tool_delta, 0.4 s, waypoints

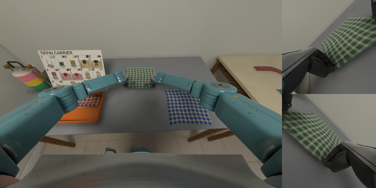R 99 597 497, -1 100 0, -3 0 100, 0, tips 15 43 122, 19 58 124, 5 57 124. L -121 585 491, 0 100 0, 8 0 -100, 0, tips 18 -44 122, 23 -58 125, 5 -50 122. Base. Head 0 55. Camera 611, 0 82 57, 100 0 0

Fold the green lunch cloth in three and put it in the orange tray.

R498499503501500500500t504522489i501483493m500493497 L500500500500500500500t500477488i497520491m500504498 B500500500 E500500
